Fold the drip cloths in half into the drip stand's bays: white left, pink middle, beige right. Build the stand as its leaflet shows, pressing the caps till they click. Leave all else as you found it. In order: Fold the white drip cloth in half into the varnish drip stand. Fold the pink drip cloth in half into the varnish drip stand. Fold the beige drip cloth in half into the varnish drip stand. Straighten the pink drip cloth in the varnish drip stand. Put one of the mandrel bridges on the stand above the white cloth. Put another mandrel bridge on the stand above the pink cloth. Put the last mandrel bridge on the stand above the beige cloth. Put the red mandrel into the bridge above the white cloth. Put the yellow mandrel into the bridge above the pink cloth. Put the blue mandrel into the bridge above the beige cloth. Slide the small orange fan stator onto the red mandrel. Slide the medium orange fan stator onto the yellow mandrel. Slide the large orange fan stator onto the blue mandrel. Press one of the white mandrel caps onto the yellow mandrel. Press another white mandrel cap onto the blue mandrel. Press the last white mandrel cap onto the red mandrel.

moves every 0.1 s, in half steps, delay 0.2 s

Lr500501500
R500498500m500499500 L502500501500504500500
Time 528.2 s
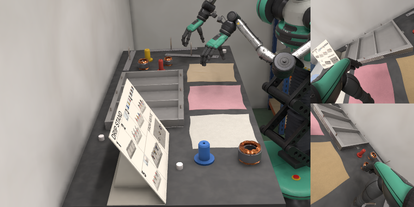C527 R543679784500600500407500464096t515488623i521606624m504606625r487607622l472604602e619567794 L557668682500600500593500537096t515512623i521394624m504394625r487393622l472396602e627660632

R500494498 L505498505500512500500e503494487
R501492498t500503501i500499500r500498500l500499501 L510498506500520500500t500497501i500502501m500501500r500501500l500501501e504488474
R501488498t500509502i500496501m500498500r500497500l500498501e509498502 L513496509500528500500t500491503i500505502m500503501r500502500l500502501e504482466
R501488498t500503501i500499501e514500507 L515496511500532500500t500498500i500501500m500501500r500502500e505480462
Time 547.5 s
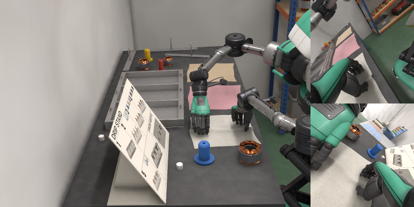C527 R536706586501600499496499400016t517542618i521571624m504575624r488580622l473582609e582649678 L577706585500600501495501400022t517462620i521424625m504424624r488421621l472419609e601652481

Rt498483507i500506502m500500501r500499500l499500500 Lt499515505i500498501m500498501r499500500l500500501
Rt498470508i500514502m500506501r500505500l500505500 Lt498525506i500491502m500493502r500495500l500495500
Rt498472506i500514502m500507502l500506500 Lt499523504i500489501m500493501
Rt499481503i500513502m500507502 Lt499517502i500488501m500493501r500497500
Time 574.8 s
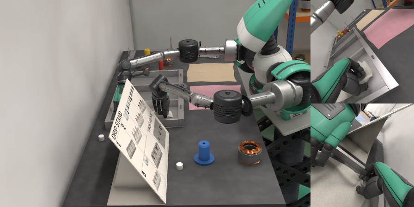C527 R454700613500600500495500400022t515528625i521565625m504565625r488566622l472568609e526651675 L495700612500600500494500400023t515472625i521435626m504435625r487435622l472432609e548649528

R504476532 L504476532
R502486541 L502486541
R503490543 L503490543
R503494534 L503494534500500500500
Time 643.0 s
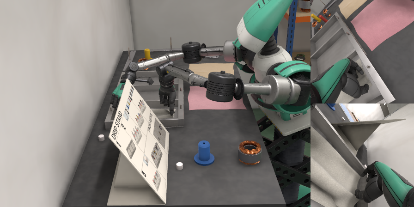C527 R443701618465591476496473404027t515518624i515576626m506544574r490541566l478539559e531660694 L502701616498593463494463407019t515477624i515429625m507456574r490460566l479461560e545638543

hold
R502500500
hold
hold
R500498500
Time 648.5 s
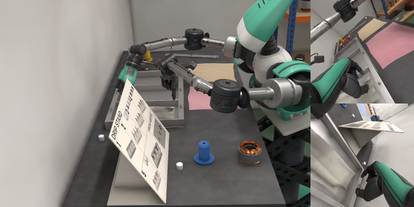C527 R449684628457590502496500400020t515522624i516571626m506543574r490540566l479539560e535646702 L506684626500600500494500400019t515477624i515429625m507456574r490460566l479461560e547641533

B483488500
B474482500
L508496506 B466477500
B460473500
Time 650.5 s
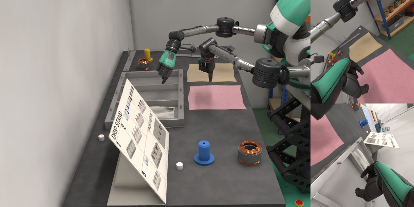C527 R495684670457590502496500400020t515522624i516571626m506543574r490540566l479539560e581646743 L552684668500600499494499400019t515477624i515429625m507456574r490460566l479461560e592641575

hold
hold
hold
R514498505 L510498506
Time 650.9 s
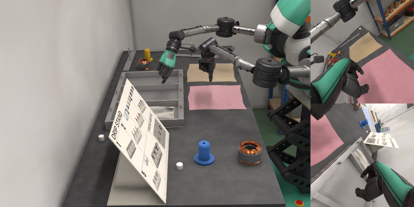C527 R495684670457590502496500400020t515522624i516571626m506543574r490540566l479539560e581646743 L552684668500600499494499400019t515477624i515429625m507456574r490460566l479461560e592641575

R526500512 L518500512i500501500
R540500521 L527500518i500500501
R552498524500502500500 L535500522500502500500i500499500
R558498526 L537502524i500500499
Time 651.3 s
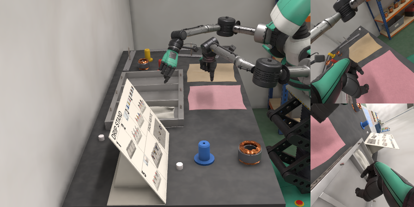C527 R499684672457590502496500400020t515522624i516571626m506543574r490540566l479539560e582646746 L554684670500600500494500400019t515477624i515429625m507456574r490460566l479461560e592641575

R558500526t500501500i499499500 L537502525i500501500
R556502527e540498543 L539504525500502500500e500488506
R556502527500502498500e539496540 L539504525t500499500
R556502527 L541506525
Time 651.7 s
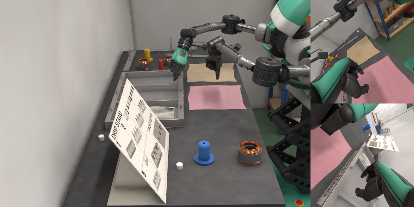C527 R512685678457590503495500400019t515523624i515571626m506543574r490540566l479539560e592646759 L563685676500600499492499400019t515477624i515429626m507457574r490460566l479461560e592640576

R556504525t500501500 L541508525500502500500
R556506525500502500500 L545510524
R554510525t500501500i500499500 L549514523i500501500
R547512523500502498500 L553518520502502500500t500499501e500494506
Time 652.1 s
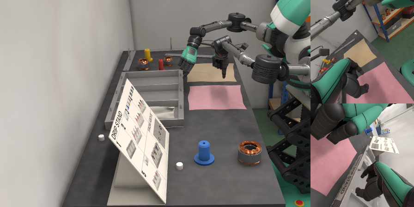C527 R524685684457590503493500400019t515523624i515571626m506543574r490540566l479539560e602647767 L572687681500600499491499400018t515476624i515429626m507457574r490460566l479461560e592638577

R536518518500504498500 L553524513501504498500e500494502
R521530511 L549534504e500502500
R507544504 L541540500
R500554502 L531544498500500500500
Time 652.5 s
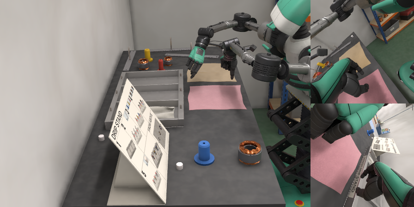C527 R532689688457590504491499400018t515524624i515570626m506543574r490540566l479539560e608649772 L582691684501600500489500401017t515476625i515430626m507457574r490460566l479461560e592637578

R500558500 L522546498
R500548500 L514538498
R500534500 L510526498
R500518500 L506512499
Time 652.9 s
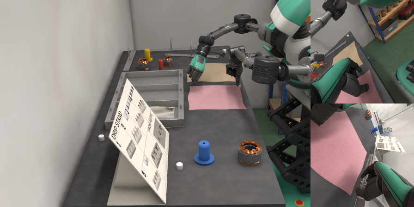C527 R532701688458590504491500400018t515524624i515570626m506543574r490540566l479539560e609652772 L588701684501600500489500401017t515475625i515430626m507457574r490460566l479461560e592640577

hold
hold
hold
R499504502 L502504501
R495514505 L506512500
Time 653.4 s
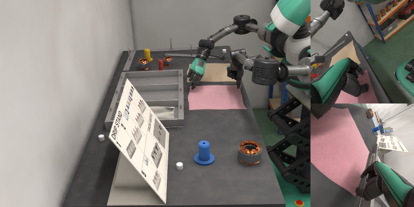C527 R532704688457590504491500400018t515524624i515570626m506543574r490540566l479539560e609652772 L589703683501600500489500401017t515475625i515430626m507457574r490460566l479461560e592641577

R493518506 L506514500
R494514501 L502510501
R496512501502500500500 L500508502
L500510500
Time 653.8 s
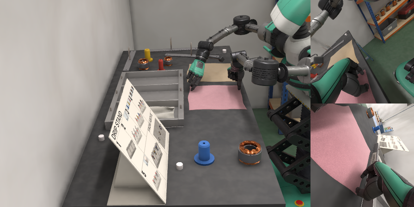C527 R531706689457590504491500400018t515524624i515570626m506543574r490540566l479539560e609653772 L590705684501600500489500401017t515476625i515431626m507457574r490460566l479461560e591642577

L500512500
Rt500501500i500499499 Lt500500499i500500499
L500510500
L500508498
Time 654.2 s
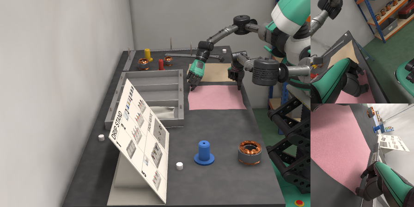C527 R531706689457590504491500400018t515523624i515570626m506543574r490540566l479539560e609653772 L590705684500600500490500401018t515476625i515431626m507457574r490460566l479461560e591642578

R496510501 Lt501499500
Rt501505499i501495499m500500499r500500499l500500499 Lt501493499i501506499m500500499r500500499l500500499
Rt501510498i501491498m500500497r500500497l500500497 Lt502487498i502512498m500500497r500500497l501500497
Rt502514497i502488497l501500497 L498508500t502483496i503516496
R498508500t501512497i501492498m500500497r500500497 L498508500i502512497m500500497r500500497l501499497
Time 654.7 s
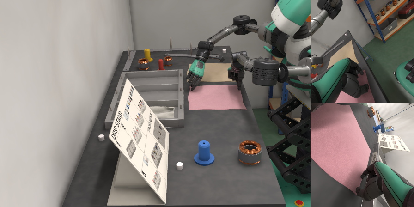C527 R531706689457590505490501400016t515524624i515567624m506544573r490540565l479539559e609653772 L590706684500600500489500401017t514476624i515432625m507456573r490460565l478461559e591642578

R498508500t502507499i501496500m500500497r500500497l501501498 Lt501490498i500503500m500500497r500500497l501499497
R499508502t501500501i500500501m500500497l500500498 L500504502t499511503i497485504m499500502r500500502l500500503
Rt500497502i499502502m500500497r500500497l500500498 L501506504t499514503m500501504r500499504
R499510504m500500497r500501498l500501498 Lt499515503i498485503
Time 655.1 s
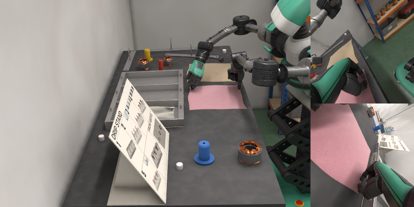C527 R531706688457590504491500400001t515535622i516559623m507543569r490540561l479540556e608653772 L590706683501600500490500401000t516466622i517445622m507456569r490460561l479460555e591642577

Rm500501499l500501499 Lt499515502i498486502m500500502r500500502
Rm500500501r500501501l500500501 Lt500514502i499486502
Rm500500503r500500502 Lt500514502i499487502
Ri500503501m500500503r500500503l500499502 Lt500515502i498486502
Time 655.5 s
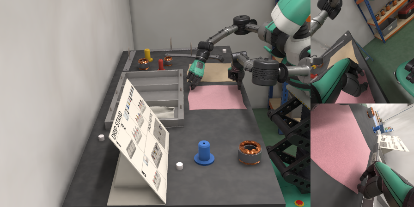C527 R531706688457590504491500400002t515534623i516560624m507544566r490541559l479540554e609653772 L590706684500600500489500401010t515472623i516436624m507457574r490460566l479461559e591642578

Rt501497501 Lt500503501i499495501
Rt500495501i499505501m500500502r500500502l500500502 Lt501495499i500502500m500500499r500500498l500500499
Rt500493501i499507501m499500502r500500502l501499502 L497510497t501488497i501511497m500500497r500500497l500500497
Rt500492501m499500502r500500502l501499503 Lt502485496i502514496r500500497l501500497
Rt501491502i499509502m500500502r500500502l500500502 L497508497m500500497r500500497
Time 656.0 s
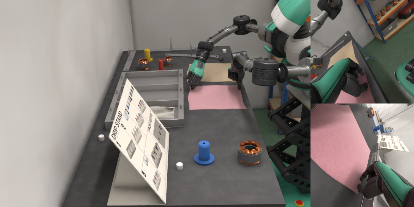C527 R531706689457590504491500400002t515534623i516560624m507544570r490541562l478539556e609653772 L590706684500600500489500401012t515472624i515433625m506457574r490460566l479461559e591642578

R497512503t501491502i499509502m500500502r500500502 Lt500497500i501508499m500500497r500500497l501499498
Rt501495502i499506502m500500502l500500501 L497506497t500498500i501506499m500500497r500500497l500500498
Rt502495502i499507503m500500502 L497508497m500500497r500500497l500500498
Rt502494502 L497510497t500500501i500503500m500500497r500500497l500500498
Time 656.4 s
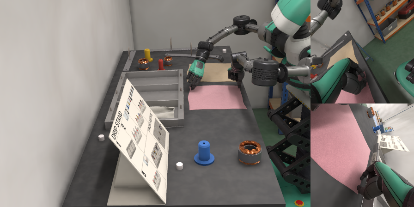C527 R531706689457590504491500400007t514531623i516562624m506544573r490541565l478539559e609653772 L590706684501600500489501401000t516459621i516441623m507457569r490460561l479460555e591642578

R496512501i499508502 Lt499503502i499500501m500500497l500499498
Rt502494501i498509502 Lt499505502i499499501m500499498r499499499
R497512503i498510502 L497512495r499498500l500499500
Rt503496501i499508502 Lt500504501m500499501
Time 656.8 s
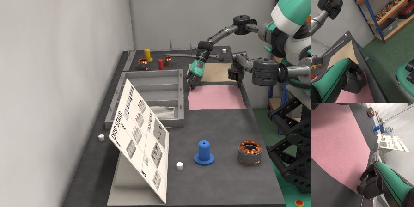C527 R531706689457590504491500400008t514530624i516561625m506544574r490541566l479539560e609653772 L590706684500600501489501401000t516459622i516443623m507457566r491460558l479460553e591643578

L497510495t499506502i499497502m500499503r500500503l500500502
Rt501502500i500499500 Lt499508502i499496502m500501509r500501508l501502507
Rt501510498i501491498m500500498r500500499l500501499 Lt499509502i499495502r500501507
Rt502516495i502485495m500500497r500500497l501500497 Lt500509502i499494502l500501504
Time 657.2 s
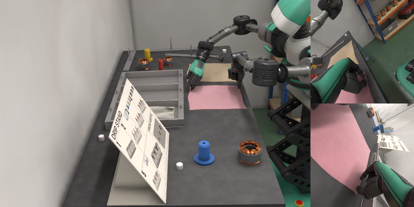C527 R531706689457590504491500400009t514529624i515563626m506544574r490541566l479539560e609653772 L590706684501600501489501401000t515463623i516442624m507456569r490460562l479460556e591643577

Rt502516496i502485495m500500497l501501497 L497510497
Rt502510497i503485495m500500497r500500497 Lt500501501i500499501
R499512504t501505498m500500497r500500497l501500498 Lt501493498i501506498m500500498r500500498l501499498
R498502500500500500500t501505498i502489496m500500497l500500498 L498500500500500500500t501487496i502513495m500500497r500500497
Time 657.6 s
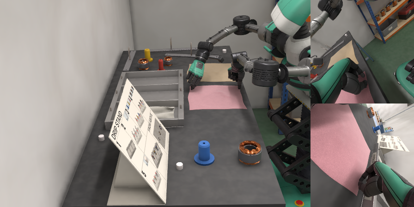C527 R531706688457590503491500400000t516543621i516555623m507544571r490541563l479540557e608653772 L590706684501600501489501401001t515465624i516441625m507457574r490460566l478461560e591642577

R499502502t500505498i502489496m500500497r500500497l500500498 Lt501486495i502514495m500500497r500500497l501500497
Rt500506498m500500497l500500498 Lm500500497r500500497l501500497
Ri501490496m500500497r499500497l500501498 Li501507497m500500497r500500497
Rt500507498i501489496m500500497l500501498 Lm500500497r500500497l500500498
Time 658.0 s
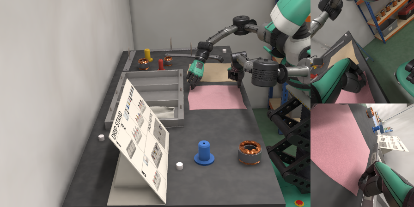C527 R530706688457590503491499400000t516543621i517553623m507544567r491541559l479540554e609653772 L590706684501600501489501401000t516458622i517448623m507457570r490460562l479461556e591643577

Rt499491503i499508502m499500500r500501500l501500500 Lt499509503i498492503m499500500r500500499
R500500500t499490503i498510502m500500506r500500506l500499505 Lm499500506r500500505l500500504
Rt499493502i498510502 L500498502i499494502
R502496500t500494501i499510502 L500496500t500505501i499494501m500500503r500499504
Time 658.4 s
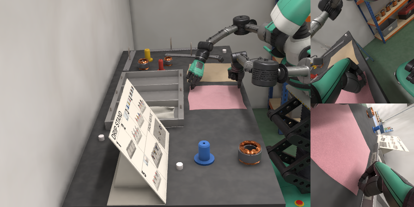C527 R531706689457590503491499400000t515537623i516556624m506544567r490541560l479540554e609653772 L590706684501600501489501401000t515463624i516443625m506457570r490460562l479461556e591642577

R504494499m500500502r500500502l500500502 L500494500t500501500i499497500m500500501r500500502l500500502
R504492499t500492500i499508500m500500502r500500502 L500492500t500505500i499495500
R503494497t500493500i500504499m500500502r500500502l501500502 L501494498t500506500i499493500
R500496494i500502499m500500502 L501496496498500500500t500505500i499495500
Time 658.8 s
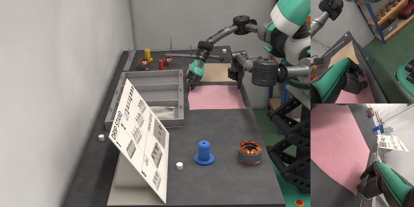C527 R531705688457590504491500400008t515532624i515566626m507544571r490540564l478539558e609653772 L590704684501600501489501401004t515467624i515439625m506457574r490460566l479461560e591642577

R499498490t500496500i500502500 L503498495t500504500i500495500
R499500490t500495500i500504500 L503498495t500504500
R500500492t500494500i500506500 L502500493t500505500i500495500
R500500492t500494500
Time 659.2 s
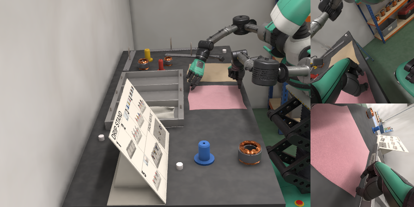C527 R531705687457590504491500400018t515524624i515570625m507544574r490540566l479539560e608653772 L591704683500600500489500401015t515474624i515432625m506457574r490460566l479461560e592641577

R500500494t501491500i500508500 L501500496t501508500i500492500
R499500496t501488500i500511500 Lt501513500i500488500
Rt500491500 Lt500513500i500487500
hold
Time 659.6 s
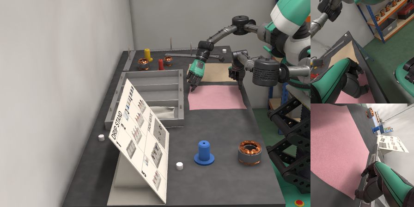C527 R531705686457590504491500400030t515516624i515578625m507544574r490540566l479539560e607653771 L591704682500600500489500401025t515481624i515425626m506457574r490460566l479461560e592641576

hold
hold
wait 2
L499500496
R502500500 L498500492
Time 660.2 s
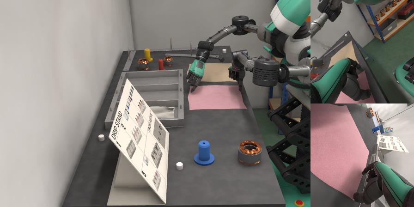C527 R531705685457590504491500400040t515509624i515585625m507544574r490540566l479539560e607653771 L591704682500600500489500401041t515492624i515415626m506457574r490460566l479461560e592641576

L495500489
L495502487
R502500500 L495502489
L496500493
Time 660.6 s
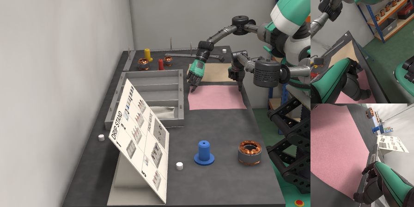C527 R531705685457590504491500400040t515509624i515585625m507544574r490540566l479539560e607653771 L590704680500600500489500401041t515492624i515415626m506457574r490460566l479461560e592642574

L499500496
hold
hold
hold
R500502500 L500502500
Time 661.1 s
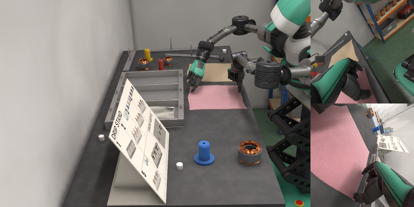C527 R531705685457590504491500400040t515509624i515585625m507544574r490540566l479539560e607653771 L589704679500600500489500401041t515492624i515415626m506457574r490460566l479461560e593642573

R498506500 L500508500
R496510501 L500512500
R494510501 L500510500
R494510501 L502510500
R494512501
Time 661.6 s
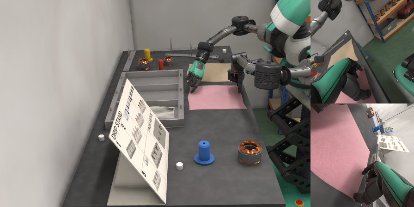C527 R531706685457590503491500400041t515508624i515585625m507544574r490540566l479539560e607653771 L589706679500600500489500401041t515492624i515415625m506457574r490460566l479461560e593643573

Lt501500500
hold
Rt500501501 Lt502500500
R497510503
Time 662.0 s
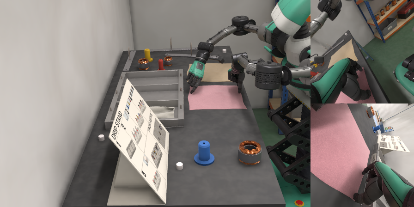C527 R531706685457590504490500400041t515508624i515585625m507544574r490540566l479539560e606653770 L589706679500600501489501401041t514492624i514415625m506457574r490460566l479461560e593643573

hold
Lt503499500
hold
L500508500
Lt503499501
Li501499500
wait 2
L500508500500500498500t503499500
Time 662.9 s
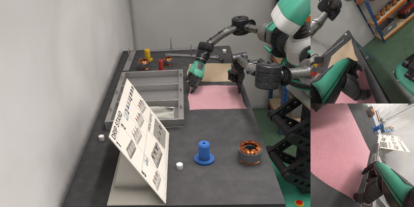C527 R531706685457590505490500400041t515508625i515585625m507544574r490540566l479539560e606653770 L589706679500600500489500401041t514492625i515415625m506457574r490460566l479461560e593643573

Lt504499500
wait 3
R495512503500498498500t501501499
hold
R496510501
R496510501500500500500
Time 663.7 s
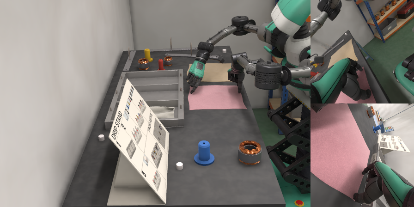C527 R531706685457590505491501400041t515508624i515585625m507544574r490540566l479539560e606653770 L589706679500600500489500401041t515492624i515415625m506457574r490460566l479461560e593644573

hold
Rt500502501
hold
R495512503i500501501
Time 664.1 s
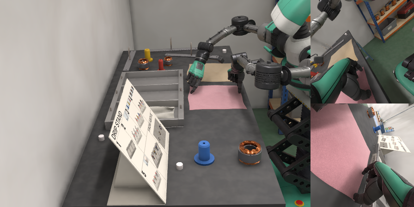C527 R531706685457590504491501400042t515507624i515585625m507544574r490540566l479539560e606653770 L589706679500600500489500401041t515492624i515415625m506457574r490460566l479461560e593644573

hold
Rt500503500 Lt504498500i500498501
hold
Rt500504500i500498500
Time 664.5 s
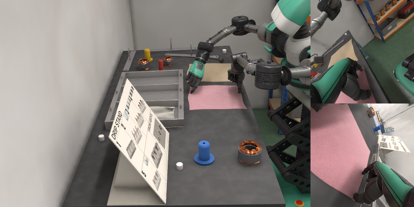C527 R531706685457590504491501400041t515508624i515585626m507544574r490540566l479539560e606653770 L589706679500600500489500401041t515492624i515415625m506457574r490460566l479461560e593644573

Rt500508500i500493500m500500498r500500498l500500498
Rt500512499i501489499m500500497r500500497 L500510500500500498500t500496500i501501500r500500499l500500499
Ri501490499m500500497r500500497l501500497 Lt499491500i501506500m500500498r500500498l500500498
R497512503t501508500m500500497r500500497 L500510500500500498500t500485499i501512499m500500497r500500497l501500497
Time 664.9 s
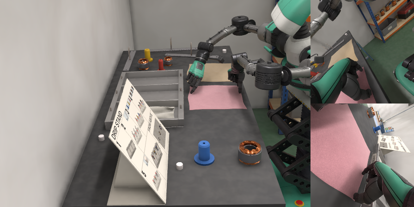C527 R530706685457590504491500400037t514512624i515583626m507544572r490540564l479539558e606653770 L589705679500600501489501401040t516491624i515416626m506457574r490460566l479461560e593644572

Rm500500497r500500497l501500498 Lt500486499m500500497r500500497
Rt501503500i500495500m500500497r500500497l500500498 L500508500t500488499m500500497r500500497l501499497
Rr500501498l500501498 Lm500500497r500500497
Rr500501500l500501500 Lt500494500i500505500m500500497r500500497l500500498
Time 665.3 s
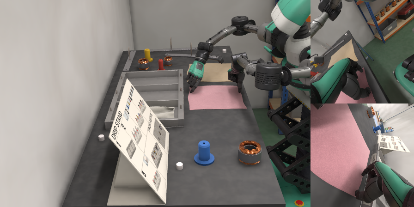C527 R530706685457590504491500400030t514517624i515579625m507544568r490540561l479539555e606653770 L590706679501600501489501401031t515485624i515421625m506457571r490460562l479461556e593644572

Rt502501500i501497500m500500502r500501501 L498510499m500500497r500499498l500500498
Rr500500502l500500502 L498510499500500500500t500496500i500503500m500499498
Ri501498500m500500503r500500502l500499502 Lt500497500m500499500r499499500l500500501
Rt502500500 Lm500500502r499499502
